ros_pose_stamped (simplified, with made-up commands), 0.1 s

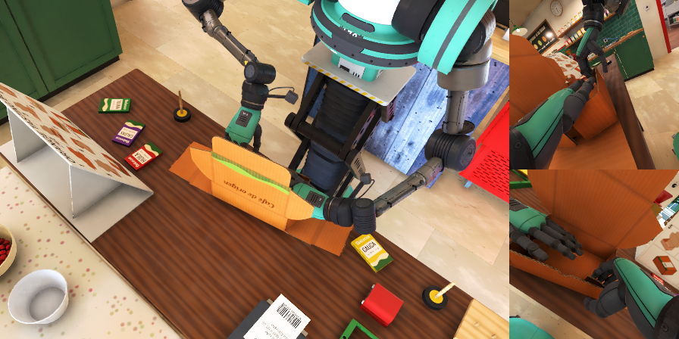R 377 -68 939, -7 18 -98, 100 8 -5, 33, tips 15 24 124, 21 73 126, 4 70 126, -12 70 122, -28 72 110. L 395 83 891, -5 -45 -89, -24 87 -42, 30, tips 57 -103 74, 27 -144 96, 4 -153 102, -18 -145 97, -40 -122 87. Base. Camera 913 310 1750, -50 -34 -80, -63 78 6
right_pose: {position: {x: 0.3767, y: -0.0681, z: 0.9392}, orientation: {x: -0.675, y: -0.731, z: -0.044, w: 0.086}}
right_gripper: {position: 0.0329}
right_thumb: {thumb_x: 0.0147, thumb_y: 0.0238, thumb_z: 0.1239}
right_index: {index_x: 0.0211, index_y: 0.0731, index_z: 0.1257}
right_middle: {middle_x: 0.0039, middle_y: 0.0701, middle_z: 0.1255}
right_ring: {ring_x: -0.0123, ring_y: 0.0705, ring_z: 0.1216}
right_little: {little_x: -0.0276, little_y: 0.0725, little_z: 0.1095}
left_pose: {position: {x: 0.3947, y: 0.0827, z: 0.8910}, orientation: {x: 0.112, y: -0.966, z: 0.226, w: 0.053}}
left_gripper: {position: 0.0304}
left_thumb: {thumb_x: 0.0569, thumb_y: -0.1030, thumb_z: 0.0744}
left_index: {index_x: 0.0271, index_y: -0.1435, index_z: 0.0964}
left_middle: {middle_x: 0.0044, middle_y: -0.1533, middle_z: 0.1021}
left_ring: {ring_x: -0.0175, ring_y: -0.1452, ring_z: 0.0974}
left_little: {little_x: -0.0397, little_y: -0.1217, little_z: 0.0869}
base: {forward: 0.0000, left: 0.0000, turn_left: 0.000}

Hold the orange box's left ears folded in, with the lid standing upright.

right_pose: {position: {x: 0.3776, y: -0.0682, z: 0.9386}, orientation: {x: -0.675, y: -0.731, z: -0.043, w: 0.086}}
right_gripper: {position: 0.0320}
right_thumb: {thumb_x: 0.0148, thumb_y: 0.0235, thumb_z: 0.1239}
right_index: {index_x: 0.0211, index_y: 0.0715, index_z: 0.1254}
right_middle: {middle_x: 0.0039, middle_y: 0.0700, middle_z: 0.1255}
right_ring: {ring_x: -0.0123, ring_y: 0.0711, ring_z: 0.1214}
right_little: {little_x: -0.0276, little_y: 0.0727, little_z: 0.1095}
left_pose: {position: {x: 0.3910, y: 0.0810, z: 0.8786}, orientation: {x: 0.110, y: -0.965, z: 0.231, w: 0.058}}
left_gripper: {position: 0.0316}
left_thumb: {thumb_x: 0.0609, thumb_y: -0.1020, thumb_z: 0.0744}
left_index: {index_x: 0.0272, index_y: -0.1435, index_z: 0.0963}
left_middle: {middle_x: 0.0044, middle_y: -0.1529, middle_z: 0.1024}
left_ring: {ring_x: -0.0176, ring_y: -0.1451, ring_z: 0.0974}
left_little: {little_x: -0.0399, little_y: -0.1238, little_z: 0.0836}
base: {forward: -0.0001, left: 0.0001, turn_left: 0.000}
